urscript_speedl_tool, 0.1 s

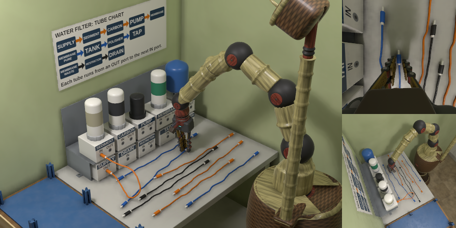R 71 1395 2091, 10 99 14, 80 0 -59, 20. Camera 1418, 0 50 87, 100 0 0

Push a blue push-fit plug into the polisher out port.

speedl(in_tool([0.001, -0.005, 0.001, 0.03, -0.01, 0.01]), a=5)
rq_move(255)
